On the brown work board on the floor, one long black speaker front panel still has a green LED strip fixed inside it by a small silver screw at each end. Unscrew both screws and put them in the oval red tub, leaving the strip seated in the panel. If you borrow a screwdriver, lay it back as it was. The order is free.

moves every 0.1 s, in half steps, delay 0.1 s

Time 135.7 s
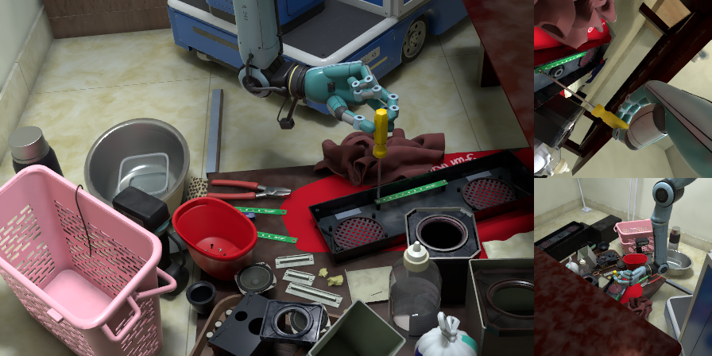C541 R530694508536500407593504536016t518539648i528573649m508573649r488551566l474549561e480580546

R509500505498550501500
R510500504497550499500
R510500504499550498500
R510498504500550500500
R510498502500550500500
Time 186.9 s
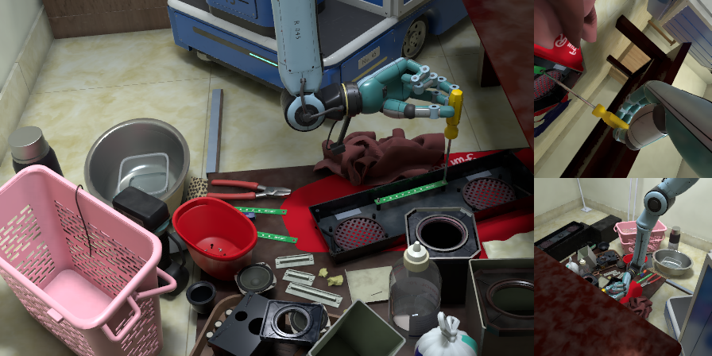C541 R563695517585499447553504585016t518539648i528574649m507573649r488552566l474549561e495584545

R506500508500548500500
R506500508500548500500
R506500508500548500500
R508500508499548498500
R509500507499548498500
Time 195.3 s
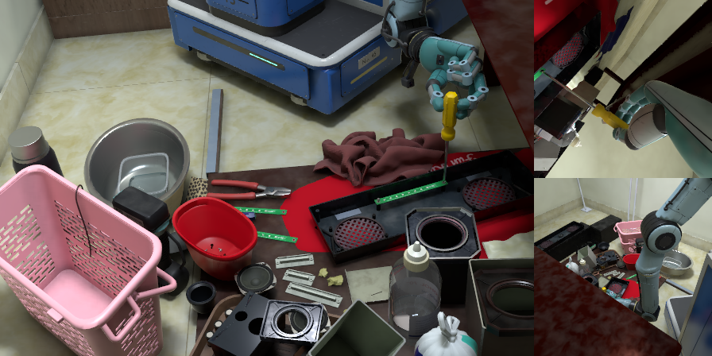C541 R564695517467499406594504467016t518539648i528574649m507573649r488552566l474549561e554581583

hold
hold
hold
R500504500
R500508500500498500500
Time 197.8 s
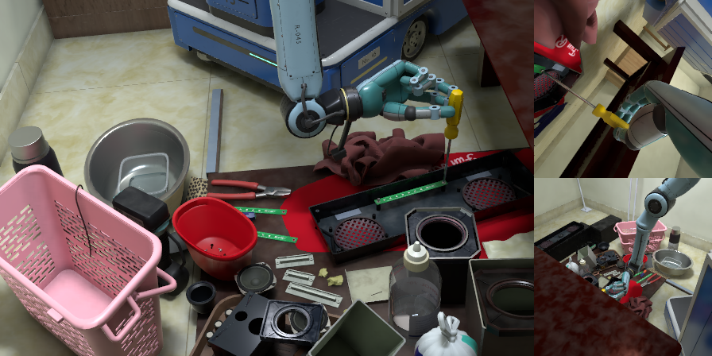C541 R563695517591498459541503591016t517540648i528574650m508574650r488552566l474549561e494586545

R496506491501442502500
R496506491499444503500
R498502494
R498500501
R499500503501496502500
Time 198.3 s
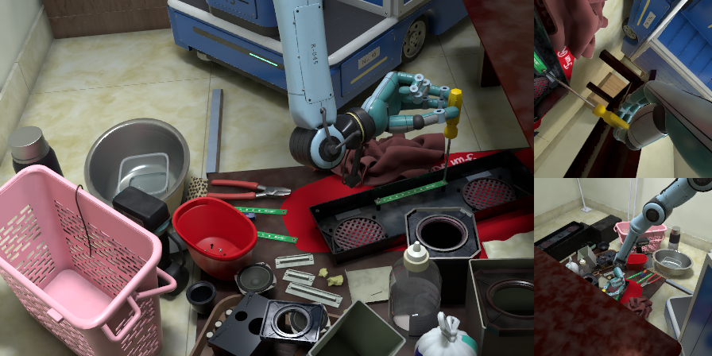C541 R563695517600498493507504600016t518541647i528575650m508574650r488552566l474549561e495596544

hold
hold
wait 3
R499500503500510500500
R500500506500526500500
R501500508501538502500
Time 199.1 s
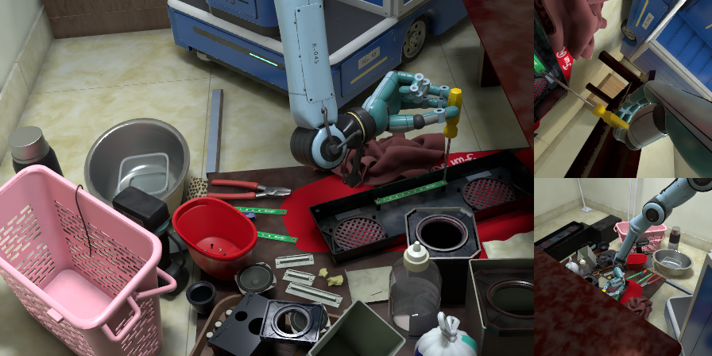C541 R563695517600499493507504600016t518540647i528575650m508574650r488552566l474549561e495596544

R501502513501544502500
R500500511501546502500
R501500513500548500500
R502500510500548500500
R504502509500548500500
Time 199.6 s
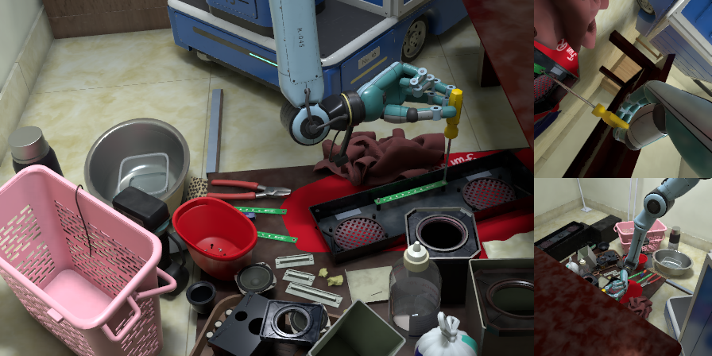C541 R563695517592499462538504592016t518540648i528574649m508574650r488552566l474549561e494586544

R504500509500546500500
R504500509500548500500
R506500510500548500500
R506500510500548500500
R506500508500548500500
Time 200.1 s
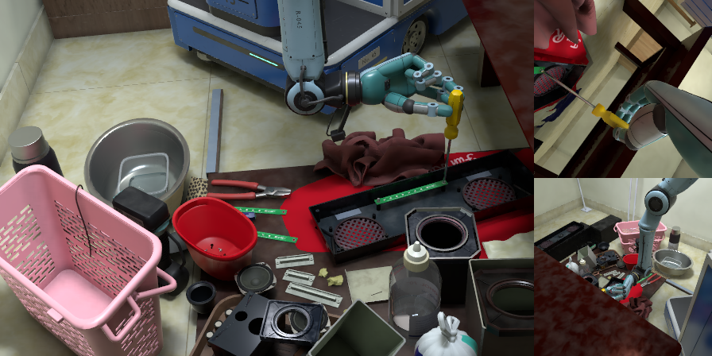C541 R564695517573499432568504573016t518540648i528574649m508574650r488552566l474549561e498582548

R508500508500548500500
R509500505499548498500
R509500505499548498500
R509500505499548498500
R509500505500548500500
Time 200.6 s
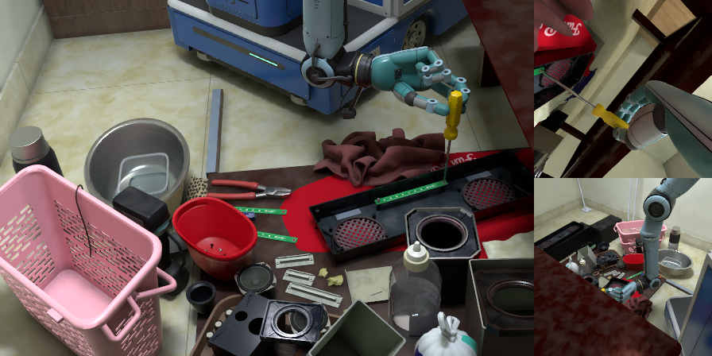C541 R564695517545499411589504545016t518540648i528574649m508574650r488552566l474549561e511581555

R509500507500548500500
R509500505500550500500
R510500504499550498500
R510500504499550498500
R512500503500550500500
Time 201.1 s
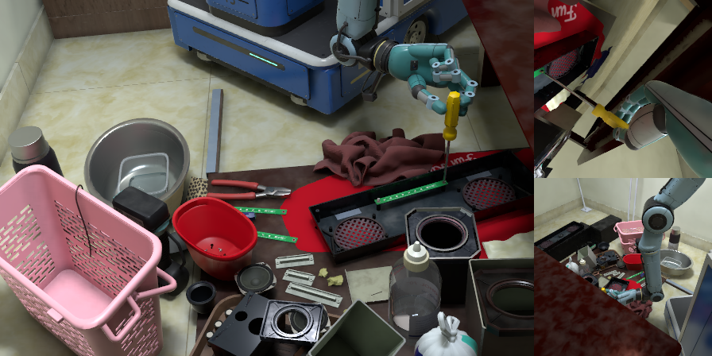C541 R564695517511499401599504511016t518540648i528574649m508574649r488552566l474549561e531581566

R512498502500550500500
R513500499500550500500
R513500499499548498500
R512500502499538498500
R506500504500524500500i498483494
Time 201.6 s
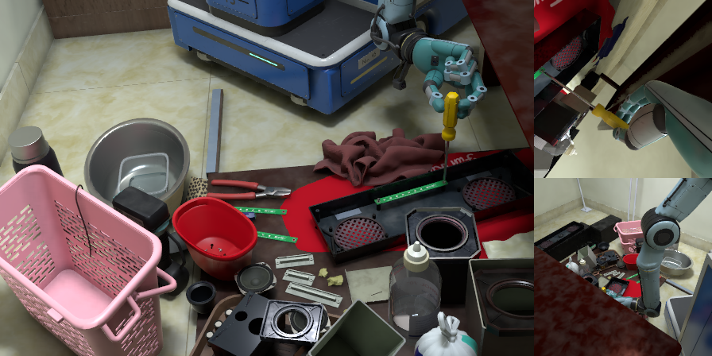C541 R564695517475499403597504475016t518540648i528574649m508574649r488552566l474549561e549581580

hold
hold
hold
hold
R502504499
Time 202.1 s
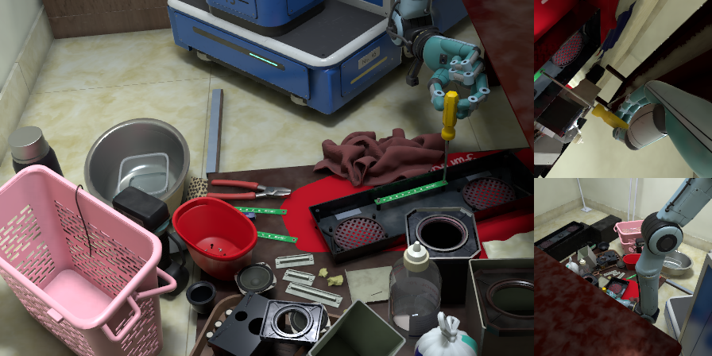C541 R565695518466499406594504466016t519540648i529574649m508574649r488552566l474549561e554581584

R500506500500498500500
R496506500500480500500
R492506501500462500500
R486506504500448500500
R486506504502442499500
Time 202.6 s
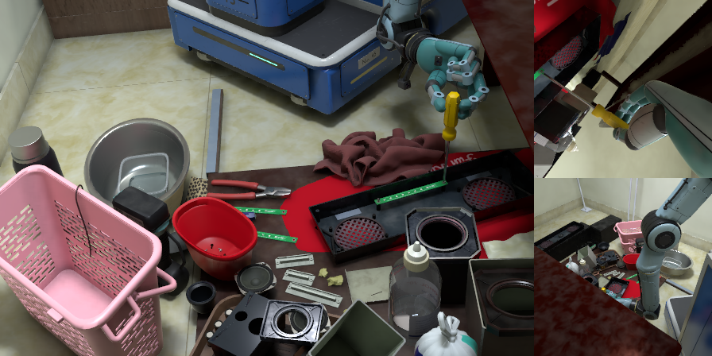C541 R565695517478499402598504478016t518540648i529574649m508574649r488552566l474549561e550581580

R484506504502440499500
R484504503502438499500
R484504503500438500500
R485504500500438500500
R485504500502438499500t508531487m498484493
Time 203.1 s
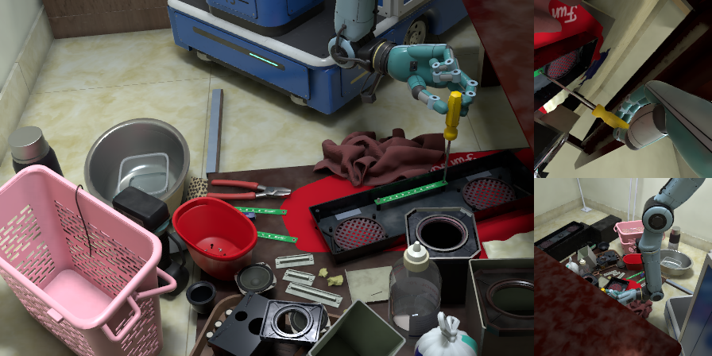C541 R565695517522499402598504522016t517540647i529574649m508574650r488552566l474549561e528582564

R486504497502438499500
R486506497502436499500
R487504495500436500500
R486504493501438502500
R486504493501438502500
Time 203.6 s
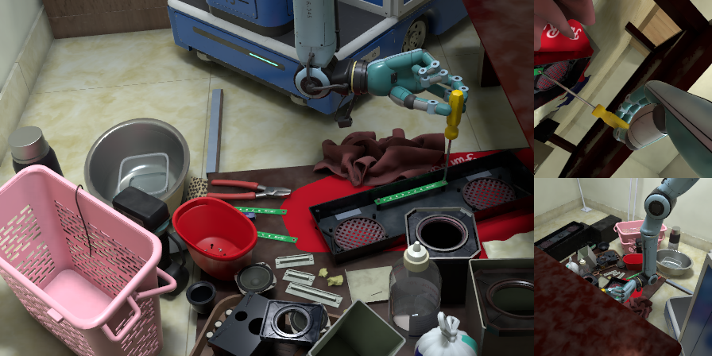C541 R564695518562498422578503562016t517540647i529574649m507574650r488552566l474549561e504582552

R488504492501438502500
R490504491501438502500
R491504489501438502500
R493502488501438502500
R493502488501438502500
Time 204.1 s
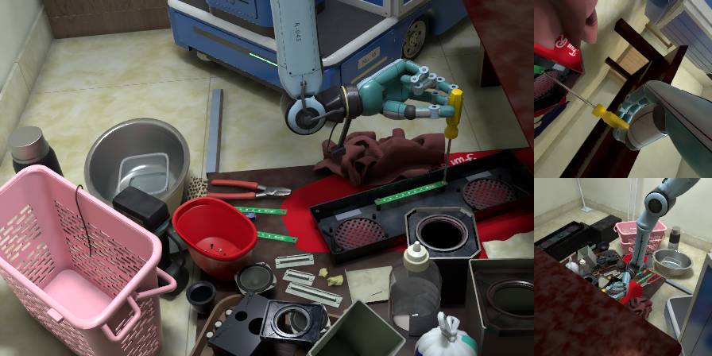C541 R563695517590498457543504590016t518540647i529574649m507574650r488552566l474549561e494586546

R495504489501440502500
R497504488501440502500
R498504490501442502500
R498500494501460502500
R497498499501482502500
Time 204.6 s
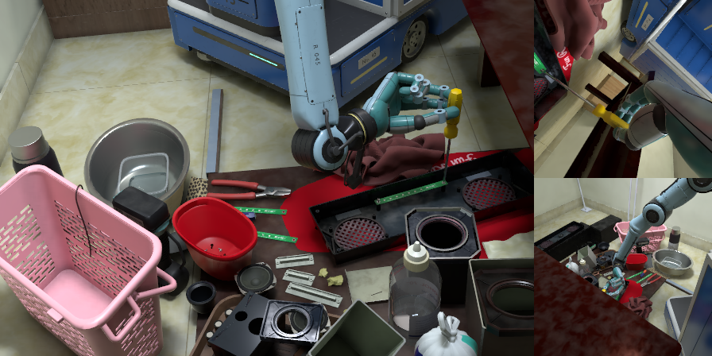C541 R563695517600499499501504600016t518540647i529574650m507574650r488552566l474549561e496597544

hold
hold
hold
hold
R500500500500504500500
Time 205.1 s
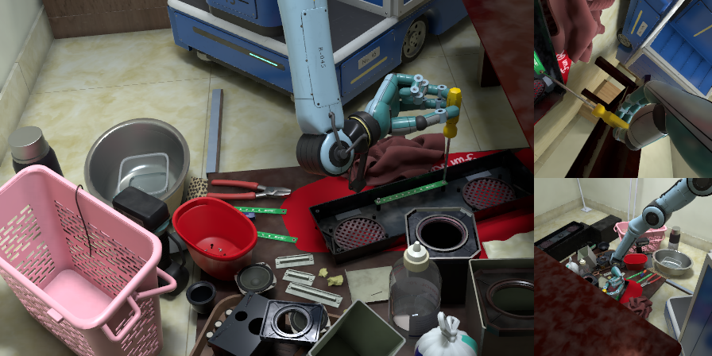C541 R563695517600499503497503600016t518540648i529574650m507574650r488552566l474549561e496600544

R502500504500518500500
R501500508500534500500
R500500511500544500500
R500500511500546500500
R500500511500546500500
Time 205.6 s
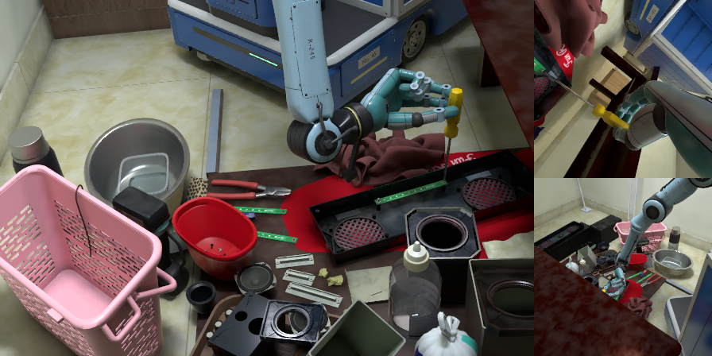C541 R563695517599499483517504598016t518540648i529574649m507574650r488552566l474549561e495593544

R502500510500546500500
R502500510501546502500
R502500510503546501500
R504500509502548499500
R504500509500548500500
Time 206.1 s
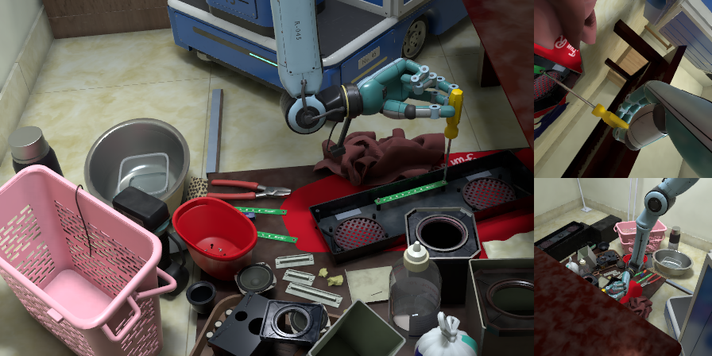C541 R563695517587499450549504587016t519540648i529574649m507574650r488552566l474549561e494585545

R506500508500548500500
R506498508500546500500
R506500508500546500500
R507500506499548498500
R508500508499548498500
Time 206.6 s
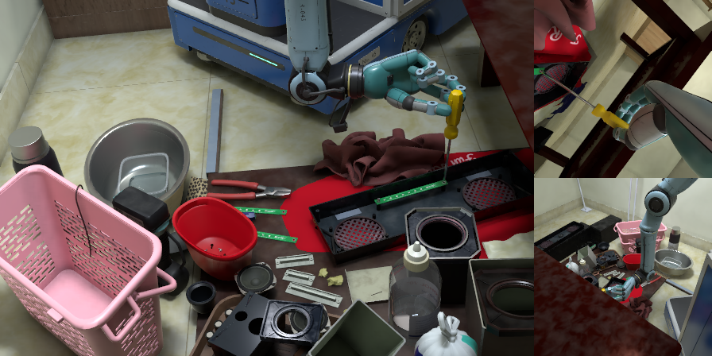C541 R564695518564500424576504564016t519540648i529574649m507574650r488552566l474549561e501581550

R509500507499548498500
R509498505500548500500
R509500505500548500500
R509498505499548498500
R509500505499548498500t506530488
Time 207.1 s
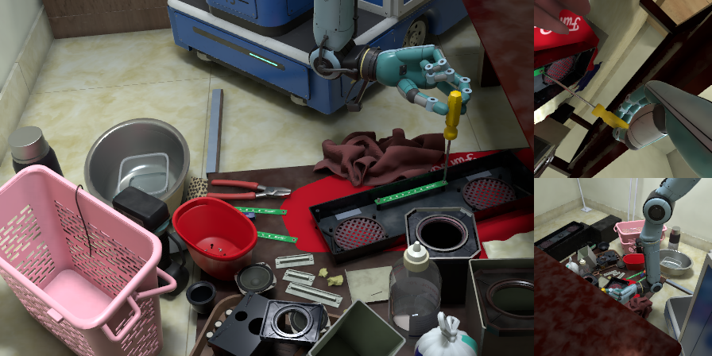C541 R564695517534500406594504534016t519540648i529574649m507574650r488552566l474549561e516581557

R510498502499548498500
R512498502497548499500
R512500502500548500500
R512500502500550500500
R512498502499550498500
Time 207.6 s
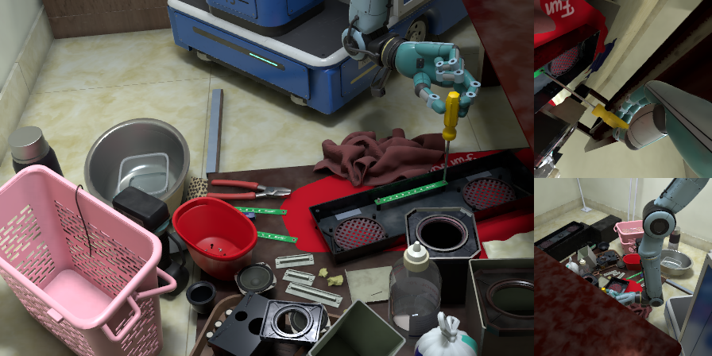C541 R564695517500499400600504500016t518540648i529574649m507574649r488552566l474549561e535581569

R512498502499550498500
R513500499499548498500
R513500499500544500500
R509500501500530500500
hold
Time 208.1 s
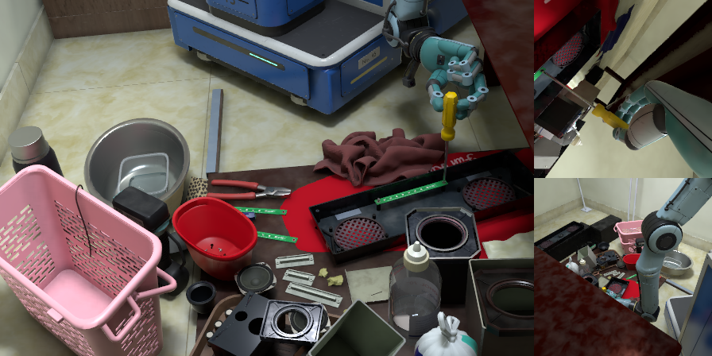C541 R564695517466499406594504466016t518539648i529574649m507573649r488552566l474549561e552581582

hold
hold
hold
hold
R502504499
R500506500499498498500
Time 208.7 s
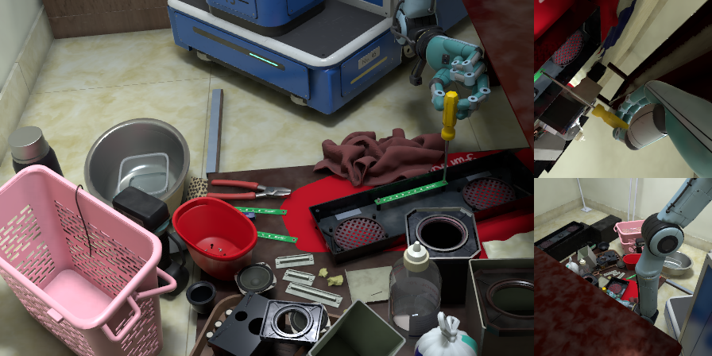C541 R565695517462499407593504462016t518539648i529574649m507573649r488552566l474549561e555581585

R496506502500480500500
R491506504500460500500
R487506505500446500500
R484506504500440500500
R484506504502438499500
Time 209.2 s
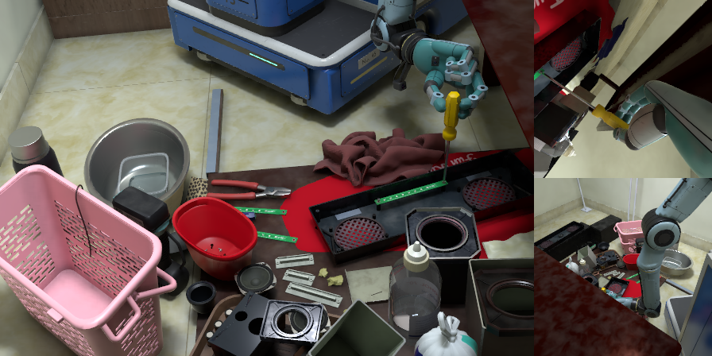C541 R565695517484498401599504484016t517540648i528574649m507574649r488552566l474549561e548582579

R484506503502438499500
R486504502502438499500
R485504500502438499500
R485504500500436500500
R484504498500436500500
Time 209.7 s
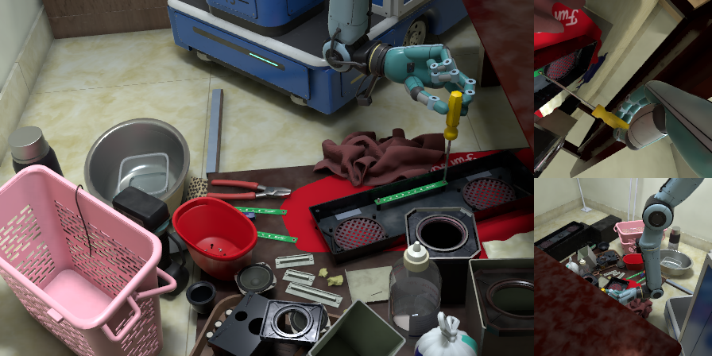C541 R565695517528499404596504528016t517540648i528574649m507574650r488552566l474549561e524582562

R483504496500436500500
R485504495502436499500
R487504495502436499500
R488504492501436502500
R488504492501436502500
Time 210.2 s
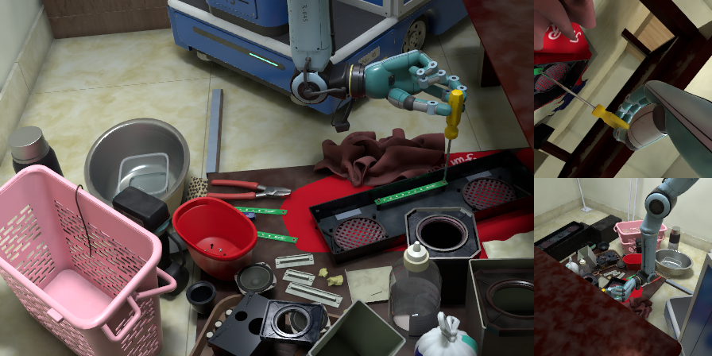C541 R564695518568498426574503568016t517540648i528574649m507574650r488552566l474549561e502582551

R489504489501438502500
R491504489501438502500
R493504488501438502500
R493504488501438502500
R494504490501438502500
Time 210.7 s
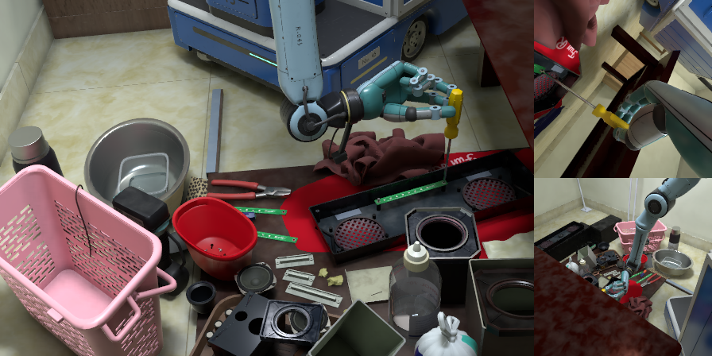C541 R563695517593498464536504593016t518540648i528574649m507574650r488552566l474549561e494587545

R495504489501438502500
R498504490501442502500
R498502494501460502500
R499500498
hold
